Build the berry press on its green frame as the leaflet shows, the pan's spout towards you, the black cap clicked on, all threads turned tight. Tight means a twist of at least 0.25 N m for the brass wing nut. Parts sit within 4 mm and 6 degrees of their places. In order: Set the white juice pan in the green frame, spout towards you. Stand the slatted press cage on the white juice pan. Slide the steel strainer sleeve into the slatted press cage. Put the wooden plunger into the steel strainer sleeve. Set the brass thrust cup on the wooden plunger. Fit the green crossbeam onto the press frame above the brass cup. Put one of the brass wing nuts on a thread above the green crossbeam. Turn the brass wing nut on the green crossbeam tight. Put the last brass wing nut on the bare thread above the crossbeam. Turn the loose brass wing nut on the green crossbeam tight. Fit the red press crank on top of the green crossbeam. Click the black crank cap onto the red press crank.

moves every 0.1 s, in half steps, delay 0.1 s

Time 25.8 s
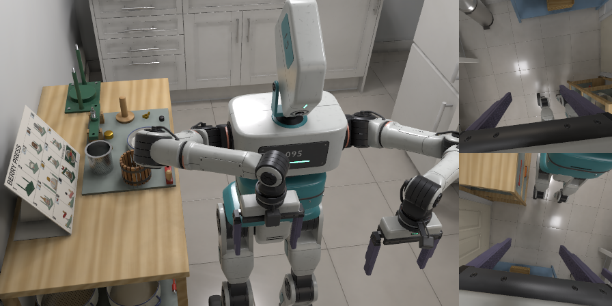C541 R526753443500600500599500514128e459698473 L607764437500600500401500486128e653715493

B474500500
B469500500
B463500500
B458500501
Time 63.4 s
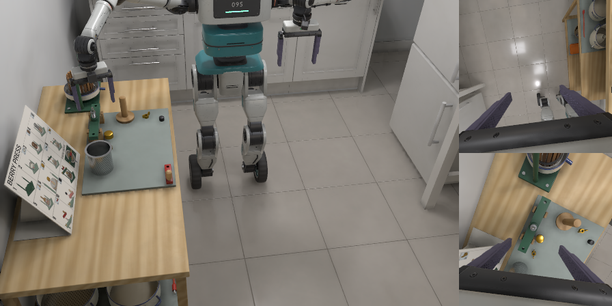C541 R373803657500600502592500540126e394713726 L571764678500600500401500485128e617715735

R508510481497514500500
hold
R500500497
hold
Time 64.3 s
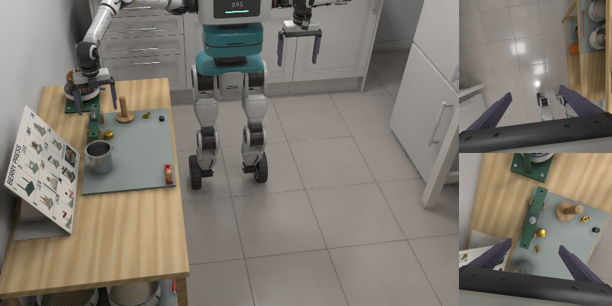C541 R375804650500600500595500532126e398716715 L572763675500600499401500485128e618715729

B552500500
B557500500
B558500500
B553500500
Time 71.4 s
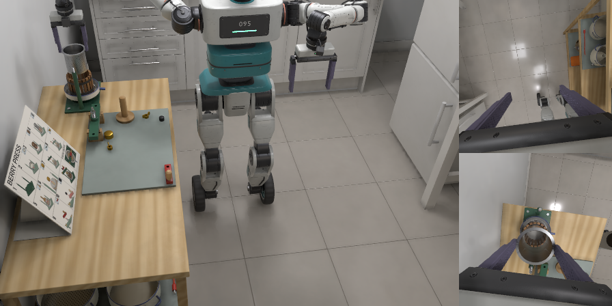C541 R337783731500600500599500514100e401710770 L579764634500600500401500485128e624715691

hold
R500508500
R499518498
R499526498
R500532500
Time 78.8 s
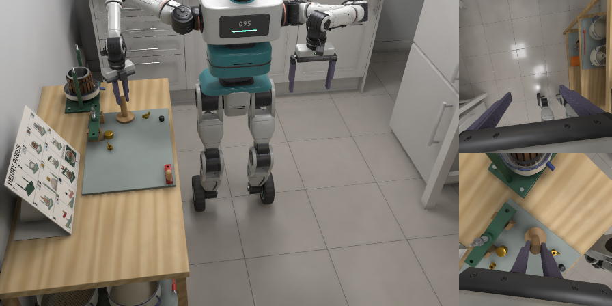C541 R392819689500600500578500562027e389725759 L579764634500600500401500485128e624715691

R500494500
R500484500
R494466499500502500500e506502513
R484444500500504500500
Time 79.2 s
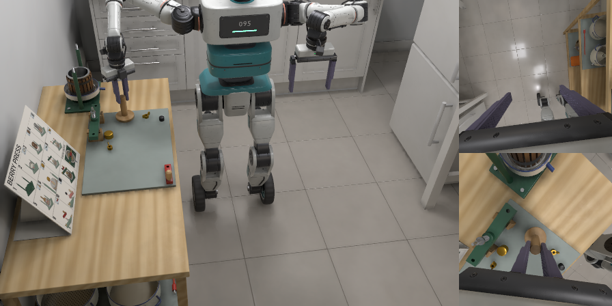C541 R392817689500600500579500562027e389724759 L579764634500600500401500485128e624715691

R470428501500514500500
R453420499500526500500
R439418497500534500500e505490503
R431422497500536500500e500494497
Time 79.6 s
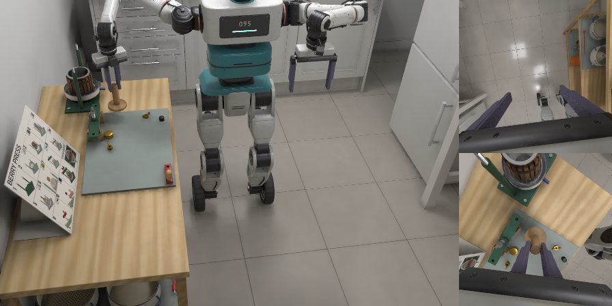C541 R384801689500600500587500550027e391723763 L579764634500600500401500485128e624715691

R428424496500536500500e496490485
R428426496500538500500e495486481
R429428498501538502500e494482477
R428430499501536502500e492486473
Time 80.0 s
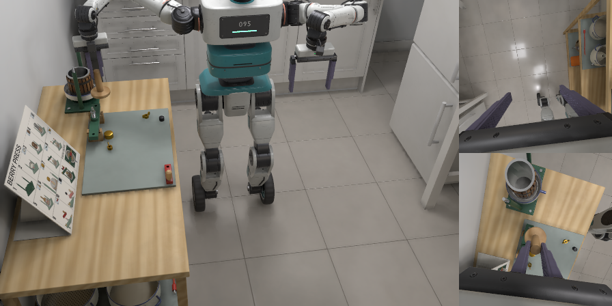C541 R368784688501600500597499524027e390721760 L579764634500600500401500485128e624715691

R428432496500536503500e492480468
R428434499500538503500e501456463
R433438500501534502500e509440457
R442444498498530501500e509448457
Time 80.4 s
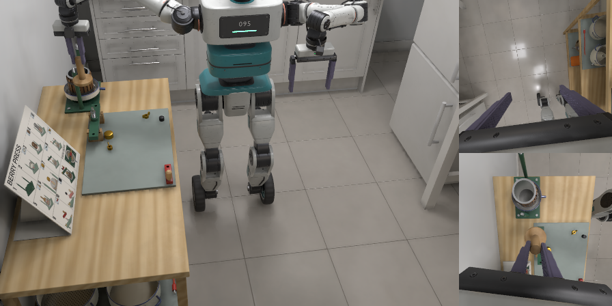C541 R353769688501600500600499496027e389715753 L578764634500600500401500485128e624715691

R453458496498524501500e507464464
R469472499500516503500e506474475
R484486500e504484486
R494494499500502500500
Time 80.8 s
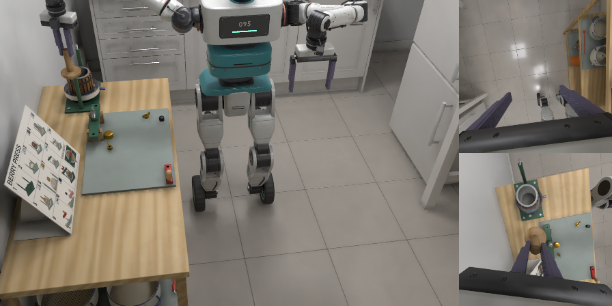C541 R344761687500600500598500481027e391705744 L579764634500600500401500485128e624715691

hold
R500500500500500500500
hold
B496500500
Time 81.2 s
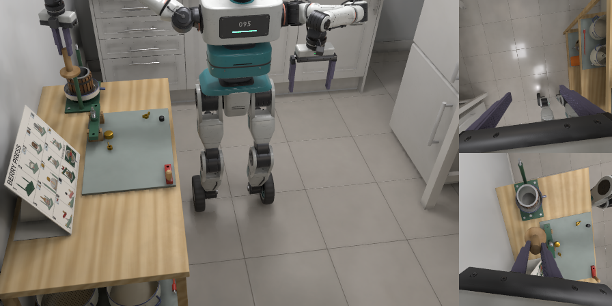C541 R344761687500600500598500480027e391705744 L579764634500600500401500485128e624715691

B485500500
B471500500
B458500500
B448500500
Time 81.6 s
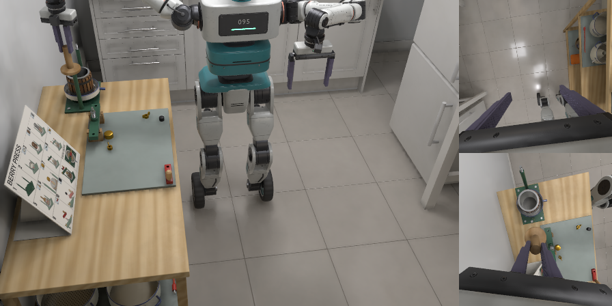C541 R342761695500600501598500480027e390705750 L577764642500600500401500485128e623715697

B443500500
B443500500
B448500500
B456500500
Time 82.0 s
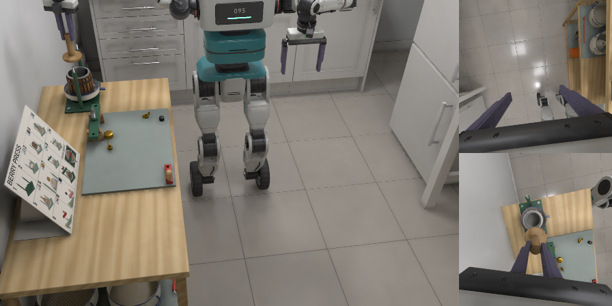C541 R339761720500600500598500480027e386705774 L573764667500600500401500485128e619715720

B469500500
B483500500
hold
hold
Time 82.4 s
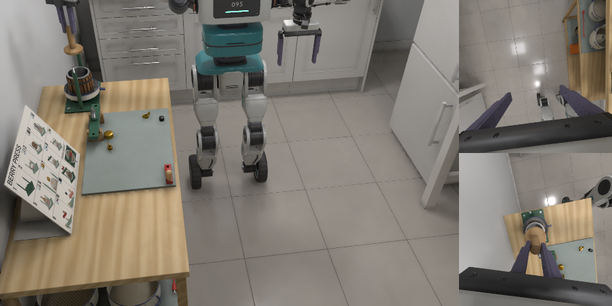C541 R337761732500600500598500480027e384705788 L572764679500600499401500485128e617715735

hold
hold
hold
hold
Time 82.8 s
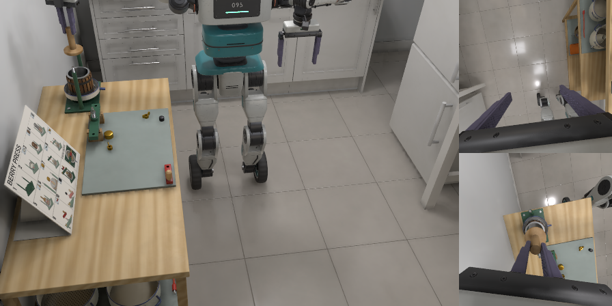C541 R337761731500600500598500480027e384705788 L572764678500600500401500485128e617715735

hold
R500508500
R501522502
R500544503
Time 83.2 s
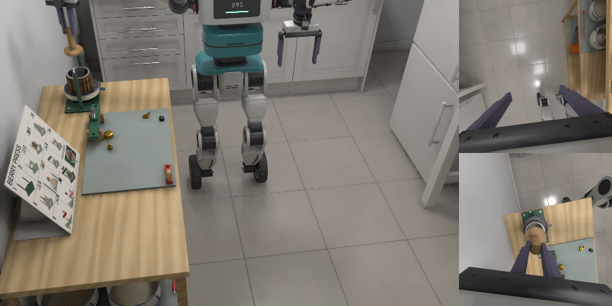C541 R337762731500600500598500480027e384706788 L572764678500600500401500485128e617715735

R498560501
R500568500
R501564502
R501548502
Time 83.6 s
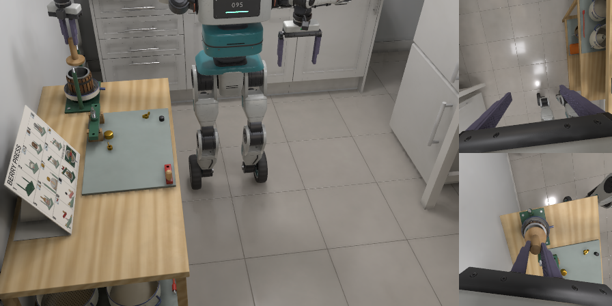C541 R337776731500600500598500480027e383709790 L572764678500600500401500485128e617715735

R500528500
R500512500
hold
hold
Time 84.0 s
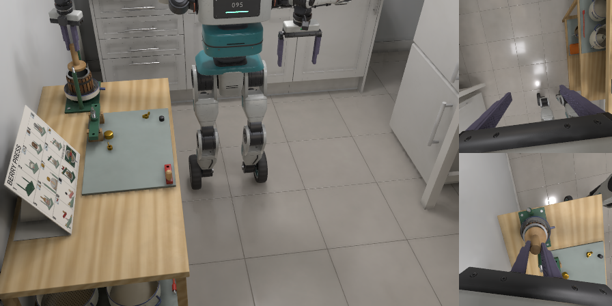C541 R337781731500600500598500480027e382711791 L572764678500600500401500485128e617715735

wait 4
R502500499
hold
hold
hold
R499510498
R499520498
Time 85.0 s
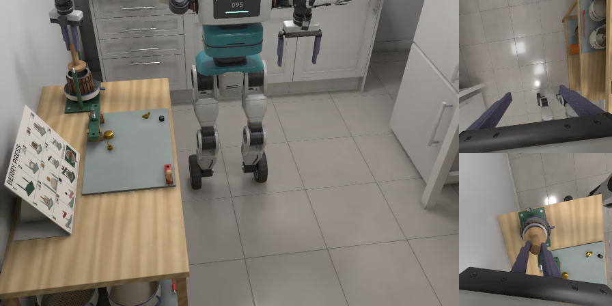C541 R337781731500600500598500480027e382710791 L572764678500600500401500485128e617715735

R499528498e495514504
R500532500
R500534500
R500536500
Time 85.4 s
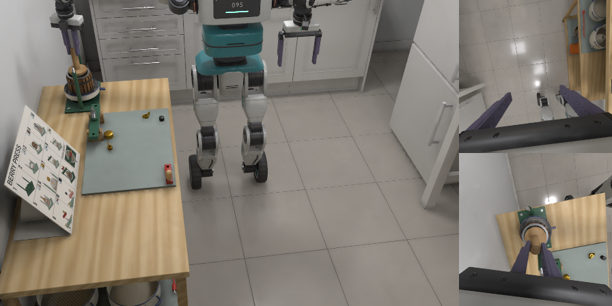C541 R337787731500600500598500480027e381713791 L572764678500600500401500485128e617715735

R501548502
R500562500
R500568500
R500566500
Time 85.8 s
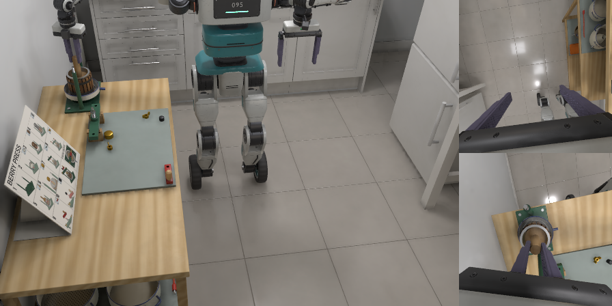C541 R337798731500600500598500480027e380715790 L572764678500600500401500485128e617715735

R500554500e492520496
R500542500
R500528500
R500518500
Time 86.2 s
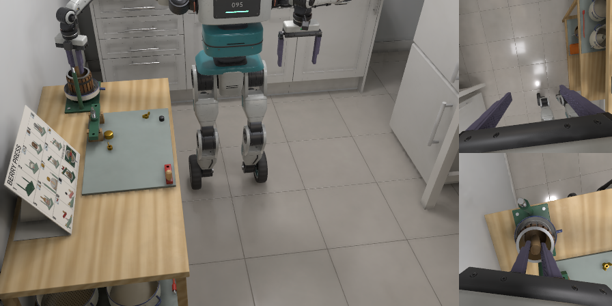C541 R337810731500600500598500480027e378719789 L572764678500600500401500485128e617715735

R500508500
hold
hold
R500502500500500500515
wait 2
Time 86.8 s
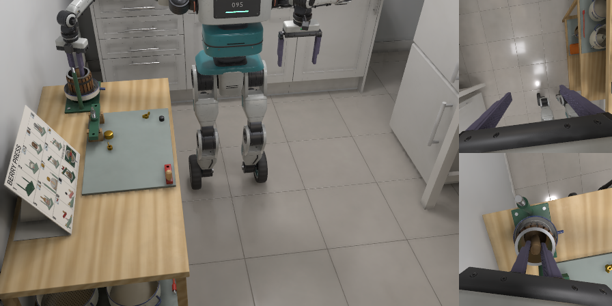C541 R337813731500600500598500480027e378720788 L572764678500600500401500485128e617715735

hold
hold
hold
R500496500
R500488500
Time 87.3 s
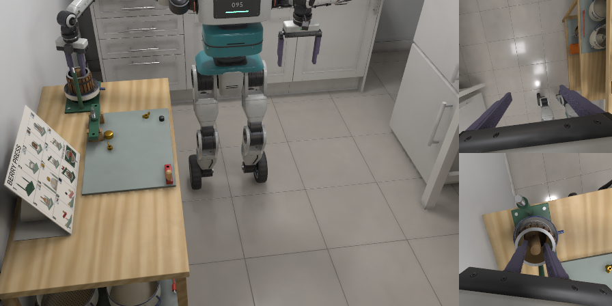C541 R337813731500600500598500480042e378720788 L572764678500600500401500485128e617715735

R503476500
R513458497500498500500
R525444493500490500519
R532454489500466500500
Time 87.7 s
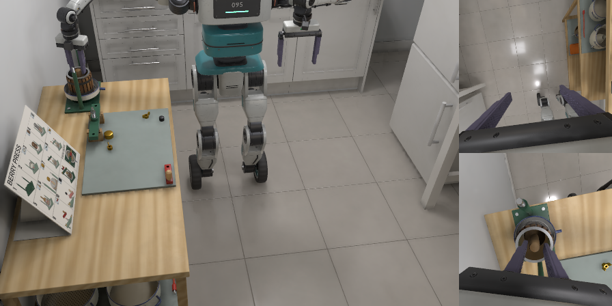C541 R338808731500600500598500481042e379717789 L572764678500600500401500485128e617715735

R540472489500440500500e505500516
R547488485500426500500e502508516
R552496482500424500500e500506510
R555502476500424500500e498506504
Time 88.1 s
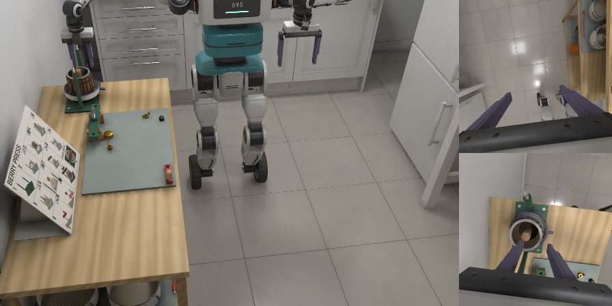C541 R348800728500600500596500527061e381716794 L572764678500600500401500485128e617715735

R556506473499424498500e496510498
R553508470502424499500e493514491
R549508466502424499500
R547512463500424500500
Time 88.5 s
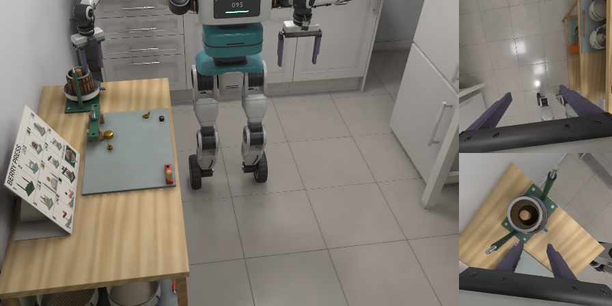C541 R358801723500600500571500571061e380718793 L572764678500600500401500485128e617715735

R544514462499426498500
R538512464499434498500
R532512469500446500500
R522508480500462500500e492516483
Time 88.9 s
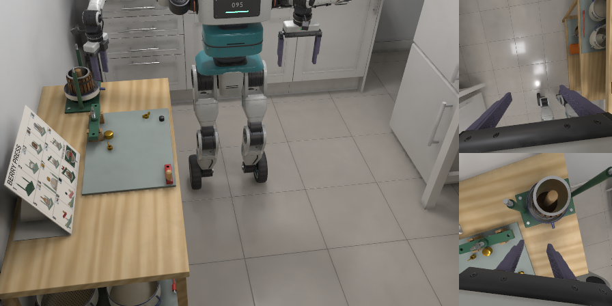C541 R368804715500600500523500597061e377721788 L572764678500600500401500485128e617715735

R513504487500476500500
hold
R502500499500498500500
hold
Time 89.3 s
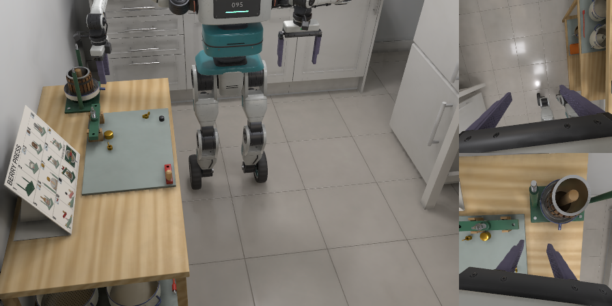C541 R371805711500600500503500600061e376723785 L572764678500600500401500485128e617715735

hold
B504500500
B513500500
B527500500
B540500500
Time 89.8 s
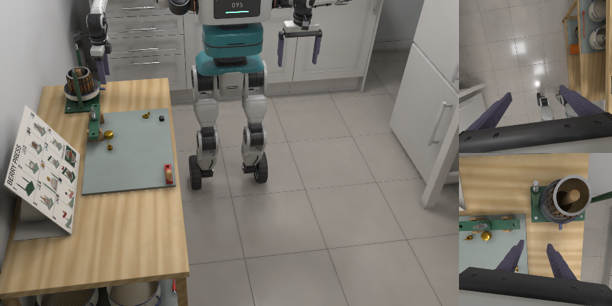C541 R372805710500600500503500600061e377723783 L572763676500600499401500485128e618715733

B550500500
B557500501
B560500501
B560500500
